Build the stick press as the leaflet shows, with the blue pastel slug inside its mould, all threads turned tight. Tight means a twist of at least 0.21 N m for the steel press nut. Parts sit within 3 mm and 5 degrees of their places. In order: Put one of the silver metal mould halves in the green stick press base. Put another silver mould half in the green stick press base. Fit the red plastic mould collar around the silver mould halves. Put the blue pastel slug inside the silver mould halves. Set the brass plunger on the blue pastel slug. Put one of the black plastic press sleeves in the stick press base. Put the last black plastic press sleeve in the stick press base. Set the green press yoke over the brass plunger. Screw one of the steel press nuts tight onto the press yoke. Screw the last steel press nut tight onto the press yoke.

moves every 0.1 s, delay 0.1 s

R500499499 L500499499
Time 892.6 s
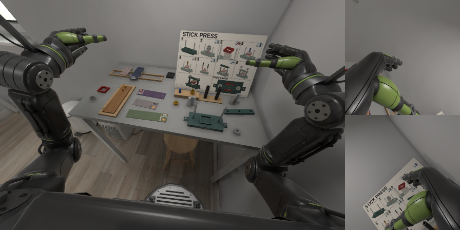C551 R568538342441511580580491560096t515488623i521606624m504606625r487607622l472604602e580611276 L438530357562505578578496438096t515512623i521394624m504394625r487393622l472396602e405598291

R500497499 L500497499
R501492499e500493500 L500491498e500493500
R501485498e500486498 L501484498e500485499
R500478498e500480499 L501478498e500479500
R500474499e501476504 L501474499e500476503
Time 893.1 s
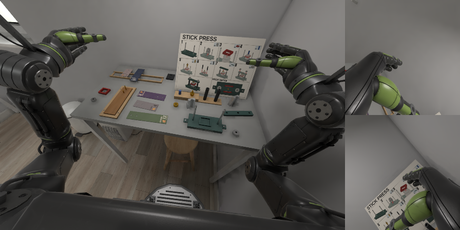C551 R568538342441511580580491560096t515488623i521606624m504606625r487607622l472604602e580612276 L438529357562505578578496438096t515512623i521394624m504394625r487393622l472396602e405599291

R501473499e502475505 L500472499e500474504
R501476499e501478502 L500476499e500477501
R500479498e499480499 L500479498e500480499
R500479498e499480500 L500478498e500480499
R500479498e500480499 L501479499e500480499
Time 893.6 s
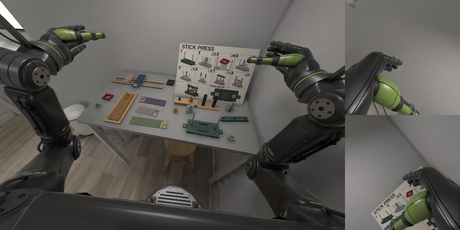C551 R568536342441511580580491560096t515488623i521606624m504606625r487607622l472604602e580611277 L438528357562505578578496438096t515512623i521394624m504394625r487393622l472396602e405598292

R501479499e500480499 L501479499e500480499
R501478499e500480500 L500479499e500480500
R500478499e500480500 L500478498e500480500
R500481499e499482498 L500480498e500482498
R500486498e498486493 L501485498e501486495
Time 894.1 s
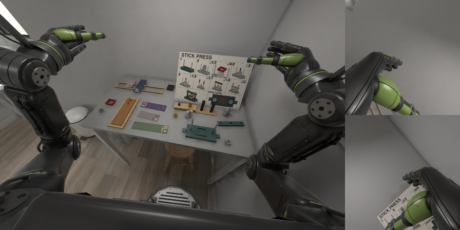C551 R568536342441511580580491560096t515488623i521606624m504606625r487607622l472604602e581611277 L438528357562505578578496438096t515512623i521394624m504394625r487393622l472396602e405598292

R501492498e498493494 L501492499e501493496
hold
hold
hold
hold
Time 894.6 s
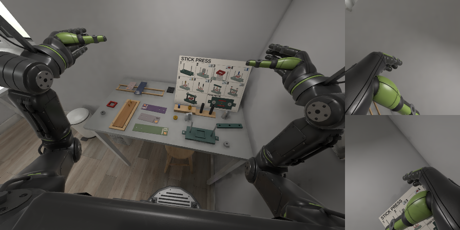C551 R568538342441511580580491560096t515488623i521606624m504606625r487607622l472604602e580611275 L438530357562505578578496438096t515512623i521394624m504394625r487393622l472396602e405598290

hold
B500503499
B501509496
B503518493
B504527489
B505535486
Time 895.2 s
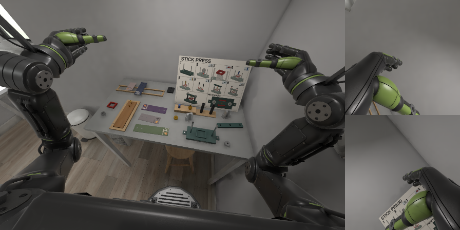C551 R568538342441510580580491560096t515488623i521606624m504606625r487607622l472604602e578611276 L438529357562506578578496438096t515512623i521394624m504394625r487393622l472396602e403598291

B506541483
B506547481
B507553479
B508557477
B509559476
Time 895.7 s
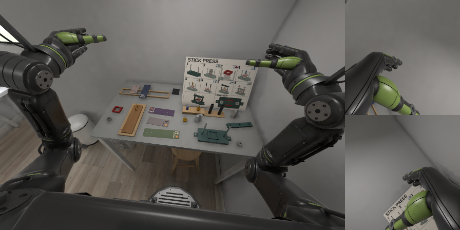C551 R568538342441511580580491560096t515488623i521606624m504606625r487607622l472604602e579611276 L438530357562505578578496438096t515512623i521394624m504394625r487393622l472396602e404598291

R498499500 B509561475
B509561475
B509560476
B509559477
B508556477
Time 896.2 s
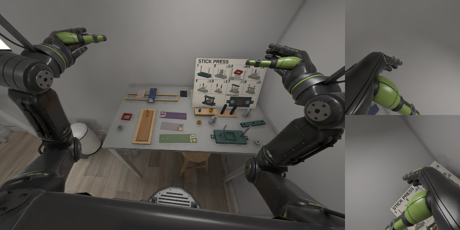C551 R568538342441511580580491560096t515488623i521606624m504606625r487607622l472604602e580611275 L439530357562505578578496438096t515512623i521394624m504394625r487393622l472396602e405598291

B507551479
B506546481
B505540484
B505532487
B504524490
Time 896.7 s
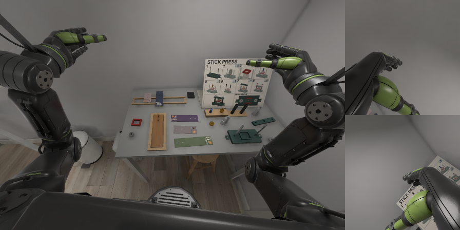C551 R569538342441511580580491560096t515488623i521606624m504606625r487607622l472604602e581611275 L439530357562505578578496438096t515512623i521394624m504394625r487393622l472396602e406598290

B502516493
L503498498 B501508497
hold
hold
hold
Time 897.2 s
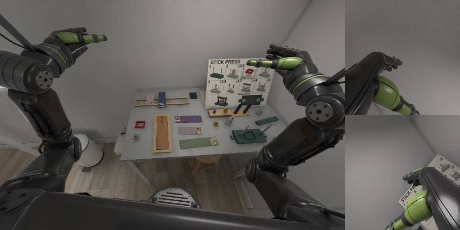C551 R569538341441511580580491560096t515488623i521606624m504606625r487607622l472604602e581611275 L439530356562505578578496438096t515512623i521394624m504394625r487393622l472396602e406598291

hold
hold
hold
hold
hold
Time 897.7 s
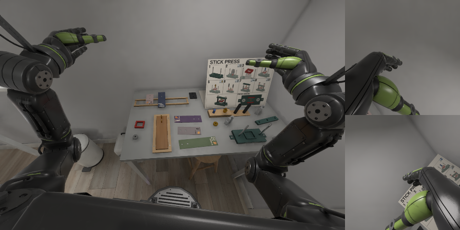C551 R568538342441511580580491560096t515488623i521606624m504606625r487607622l472604602e580611275 L438530357562505578578496438096t515512623i521394624m504394625r487393622l472396602e405598290

hold
Rm500497500
Ri498500500m500480498r500487501l500497502
Ri496500500m500453483r500460494l502476507
Ri495500500m502443459r502439468l506444494
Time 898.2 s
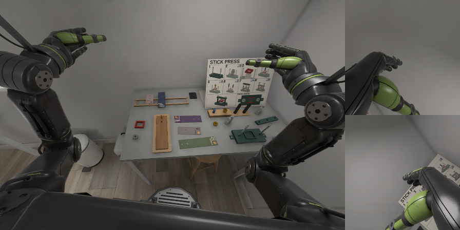C551 R568538342441511580580491560096t515488623i521606624m504601625r487604622l472604602e580611275 L438530357562505578578496438096t515512623i521394624m504394625r487393622l472396602e405598290

Rm502459454r503448451l507438465
Ri498500500m502483466r502474452l505460454
Rr501494473l502489463
Rm500500495l500500487
Rt500502501i499498501r500500497l500501494
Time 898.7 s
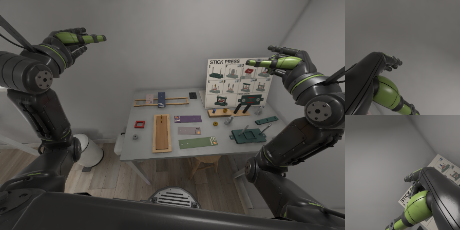C551 R568538342441511580580491560071t515488623i516605624m506544576r490540569l479538565e580611275 L438530357562505578578496438096t515512623i521394624m504394625r487393622l472396602e405598290

R506504502499500499500t500512501i499489501m500500499
R514512505497500498500i500489501
R523520509494500495500t500513501i500488501
R529527512490501492500i500495500
R532531514487501490500t500501499
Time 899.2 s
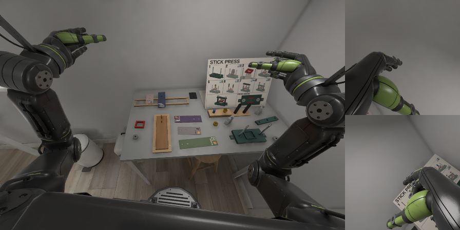C551 R574544344442517579579491560053t515501626i515593625m506544574r490540566l478539560e583613272 L438530357562505578578496438096t515512623i521394624m504394625r487393622l472396602e405598290

R532533515484501489500t500505501i501488500m500500499r500500499l501500499
R531532515482501487500t500501500i500498500m500500501r501500500l501500500
R531531516481501485500t500510500i500490500m500500499r500500498l501501499
R531531516479501484500t500499499i500505500m500500501r500500501l500500501
R530532516477502484500
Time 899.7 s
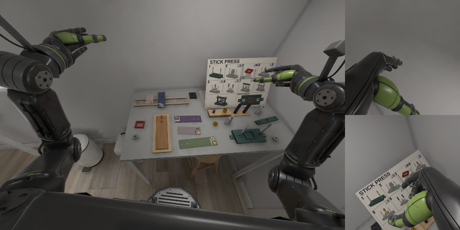C551 R592563353451553569578492562043t515506625i515585626m506544574r490540566l479539559e597608267 L438530357562505578578496438096t515512623i521394624m504394625r487393622l472396602e404598290

R530532517477502483500i500507500r500500501l500500501
R530533518477502483500
R530533518477502483500
R529533518478501483500
R529533518478501484500
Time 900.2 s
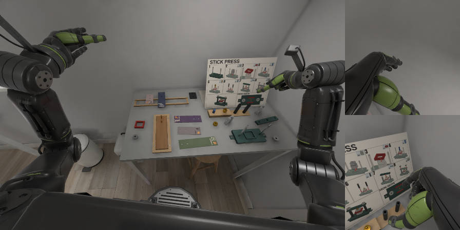C551 R609584361475589537578495563047t515504624i515589626m506544575r490540566l479539560e607595271 L438530357562505578578496438096t515512623i521394624m504394625r487393622l472396602e404598290

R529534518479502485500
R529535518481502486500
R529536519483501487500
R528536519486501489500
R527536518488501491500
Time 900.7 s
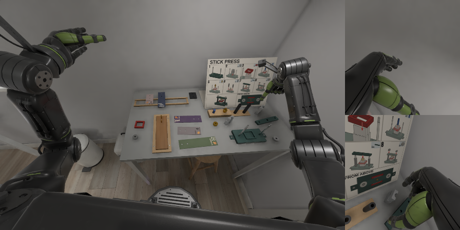C551 R628604369502600498578500562047t515504624i515589626m506544575r490540566l479539560e605584283 L438530356562505578578496438096t515512623i521394624m504394625r487393622l472396602e404598290

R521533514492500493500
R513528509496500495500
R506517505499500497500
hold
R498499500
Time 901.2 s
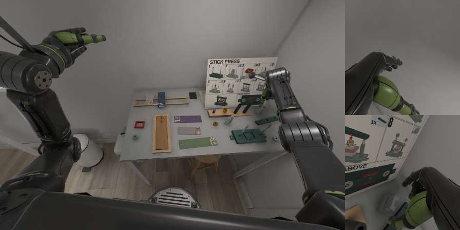C551 R639621375512598483579501561047t515504624i515589626m506544575r490540566l479539560e597577292 L438530356562505578578496438096t515512623i521394624m504394625r487393622l472396602e404598290

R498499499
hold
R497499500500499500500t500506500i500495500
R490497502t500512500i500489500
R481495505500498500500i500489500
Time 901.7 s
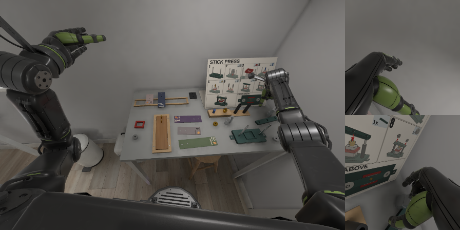C551 R638621375513598484578500562046t515505624i515589626m506544575r490540566l479539560e597578292 L438530356562505578578496438096t515512623i521394624m504394625r487393622l472396602e404598290

R470496509500495500500t500502500i500498500
R464499511500493500500t500513498i501487498m500500498r500500498l500500498
R470505509500495500500t500502500i500497500m500500499r500501500l501500500
R481509506t500499500i500499500r500500501l501500500
R491507502t500497501i499504501m500500501r500500501l500500501
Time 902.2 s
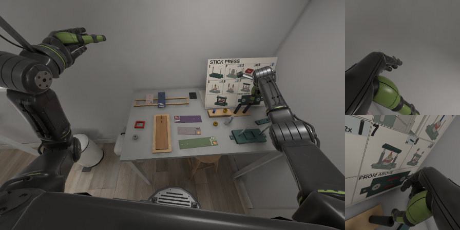C551 R624621381514598485573500568023t515520624i516573625m506544573r490540565l479539559e592580294 L438530356562505578578496438096t515512623i521394624m504394625r487393622l472396602e405598290

hold
hold
hold
hold
hold
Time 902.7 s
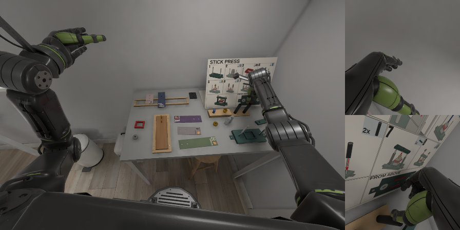C551 R622623381514598485573500568028t515517625i515577626m506544574r490540566l478539560e590581295 L438530356562505578578496438096t515512623i521394624m504394625r487393622l472396602e404598290

R500498498
R500497498
hold
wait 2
R494490495501498500500
R486481490501496499500
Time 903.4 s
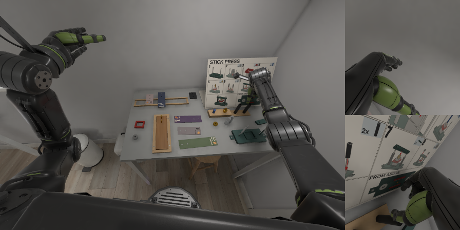C551 R622622381514598485573500568028t515517625i515577626m506544574r490540566l478539560e591581294 L438530356562505578578496438096t515512623i521394624m504394625r487393622l472396602e404598290

R476478483502492498500
R467478477503488498500e517518478
R461480473504483497500
R459482471505480496500
R458483471505477497500
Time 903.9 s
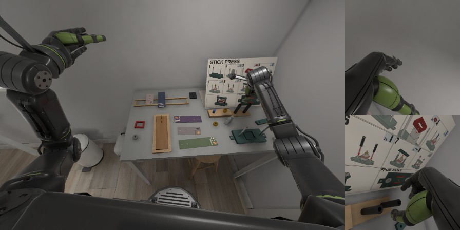C551 R608612373520598494559493581028t515517625i515577626m506544574r490540566l478539560e599590284 L438530356562505578578496438096t515512623i521394624m504394625r487393622l472396602e404598290

R459483471506475497500
R459483471507474498500
R459483471508473498500
R460483472508473499500
R460483472507473500500
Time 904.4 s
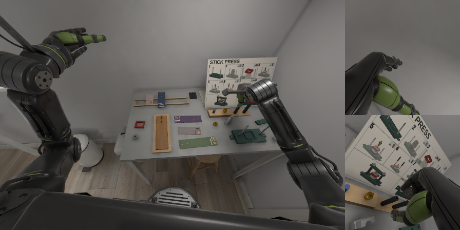C551 R585603359524595518515478596028t515517625i515577626m506544574r490540566l478539560e607596269 L438530356562505578578496438096t515512623i521394624m504394625r487393622l472396602e405598290

R460483472507475501500e514497482
R460483473507477502500
R460484473506480502500
R461485474505484502500
R468493479503489502500
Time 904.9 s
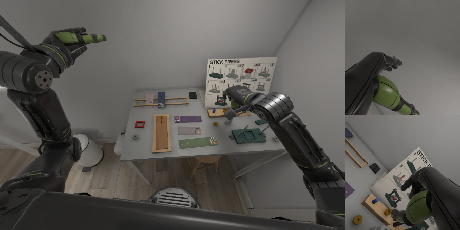C551 R562593346511592539473465590028t515517625i515577626m506544574r490540566l478539560e613596260 L438530357562505578578496438096t515512623i521394624m504394625r487393622l472396602e404598291

R477501484501493501500
R488502491
R496501497
hold
hold
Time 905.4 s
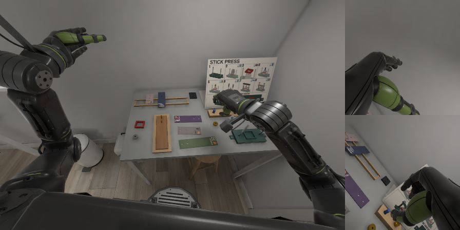C551 R552592339505591542464462585028t515517625i515577626m506544574r490540566l478539560e611598260 L438530357562505578578496438096t515512623i521394624m504394625r487393622l472396602e405598291

hold
hold
B500498503
B500492515
B500483532
R503499498 B501474547
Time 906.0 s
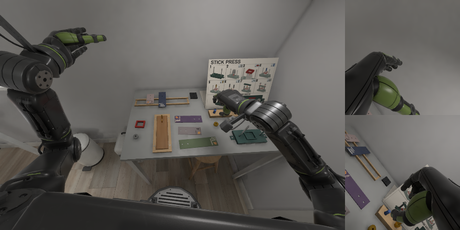C551 R552592339505591542464463585028t515517625i515577626m506544574r490540566l478539560e612598260 L438530357562505578578496438096t515512623i521394624m504394625r487393622l472396602e406598290

B502468558
B502465564
B502465565
B501467560
B501473551
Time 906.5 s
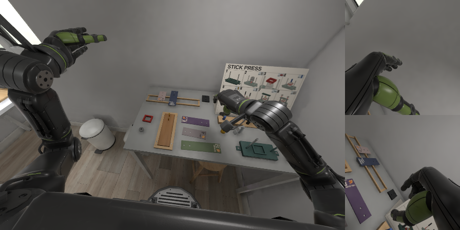C551 R552593339504591542464462585028t515517625i515577626m506544574r490540566l478539560e611598261 L439530357562505578578496438096t515512623i521394624m504394625r487393622l472396602e404598291

B501480537
B501489520
hold
hold
hold
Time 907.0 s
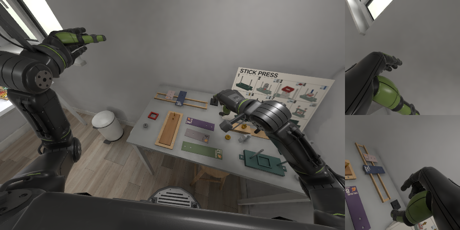C551 R551593339504591542464462585028t515517625i515577626m506544574r490540566l478539560e610598261 L438530357562505578578496438096t515512623i521394624m504394625r487393622l472396602e403598290

hold
hold
hold
hold
hold
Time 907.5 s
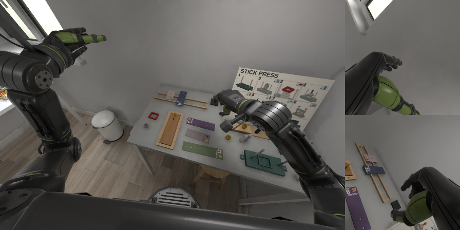C551 R552592339505591542464462585028t515517625i515577626m506544574r490540566l478539560e611598260 L438530357562505578578496438096t515512623i521394624m504394625r487393622l472396602e404598291

hold
R510496499500498499500
R522494499499494498500
R535502499498487497500
R543511499497479495500
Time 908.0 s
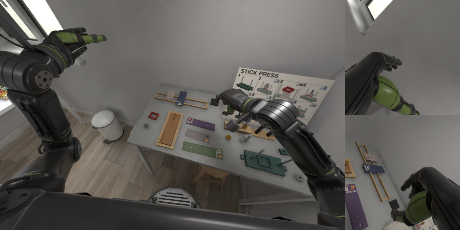C551 R556591339504591541460464584028t515517625i515577626m506544574r490540566l478539560e616595257 L438530357562505578578496438096t515512623i521394624m504394625r487393622l472396602e405598290

R545514499497474494500
R543514500497472494500e519470477
R540514501498472493500e508485492
R538513501499471492500e500498504
R536512500501469492500e496504512
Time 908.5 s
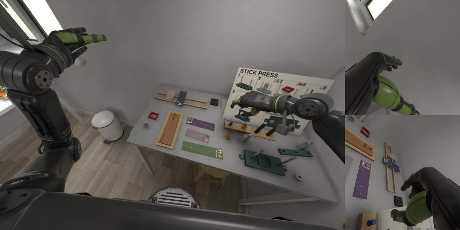C551 R580599339497593536422475558028t515517625i515577626m506544574r490540566l478539560e628579242 L438530357562505578578496438096t515512623i521394624m504394625r487393622l472396602e404598291

R535513499502469492500
R536514499502470492500
R537514499503470492500
R539514500504469492500
R541516500504470492500
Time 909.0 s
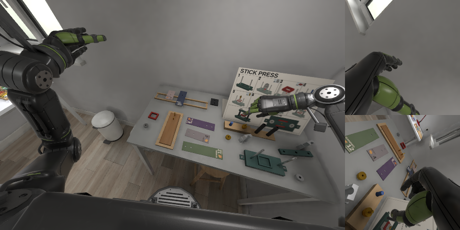C551 R600607339490593536401487506028t515517625i515577626m506544574r490540566l478539560e625581252 L438530357562505578578496438096t515512623i521394624m504394625r487393622l472396602e404598291

R543519500504472492500
R544521500505475494500
R535520499503483496500
R522519499501491497500
R511512499501496497500
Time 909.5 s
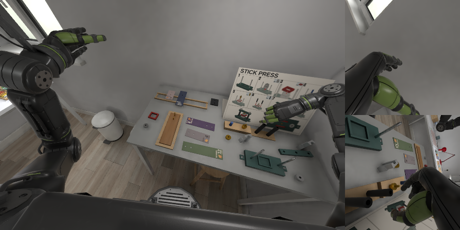C551 R622618338481591537409498459028t515517625i515577626m506544574r490540566l478539560e619576268 L438530356562505578578496438096t515512623i521394624m504394625r487393622l472396602e404598290

hold
hold
R499499499
R499498499
R499486499
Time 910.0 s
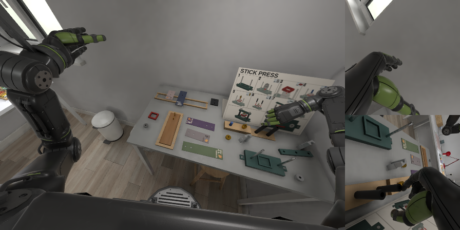C551 R625621338482591537410500456028t515517625i515577626m506544574r490540566l478539560e618576271 L438530356562505578578496438096t515512623i521394624m504394625r487393622l472396602e404598290

R499472499
R499465499
R498466498e505486502
R498478498e504489501
R499491499
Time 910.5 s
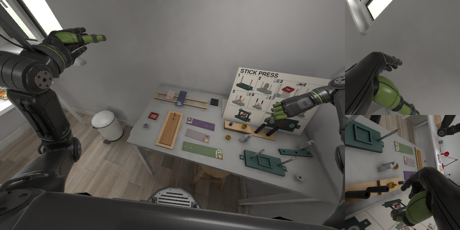C551 R625608339482591537410500456028t515517625i515577626m506544574r490540566l478539560e620571271 L438530356562505578578496438096t515512623i521394624m504394625r487393622l472396602e404598290

R499498500500499500500
hold
hold
hold
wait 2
R498499498
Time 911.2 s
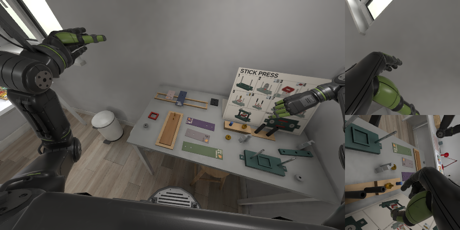C551 R625606339482591536411500455028t515517625i515577626m506544574r490540566l478539560e620570271 L438530356562505578578496438096t515512623i521394624m504394625r487393622l472396602e404598290

hold
hold
hold
B500499504
B499497517
B499494535
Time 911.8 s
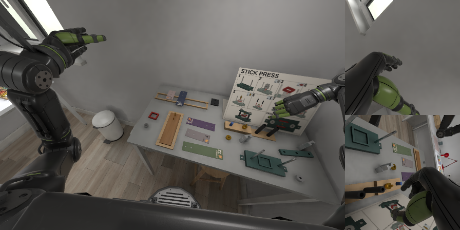C551 R625607338482591536411500455028t515517625i515577626m506544574r490540566l478539560e621570270 L438530356562505578578496438096t515512623i521394624m504394625r487393622l472396602e405598291

B498491548
B498490550
B498492541
B499496524
hold
